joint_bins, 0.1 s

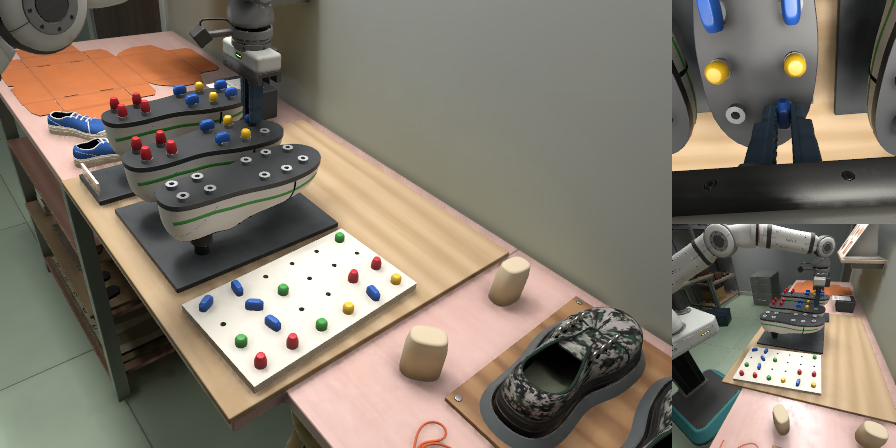R joints -38 58 43 0 79 22, 635 449 164, 0 0 -100, -28 96 0, 11. Torso joints 464. Camera 407 -384 558, 36 72 -59, 92 -39 9

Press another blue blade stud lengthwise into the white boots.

128 128 127 128 129 128 55 128
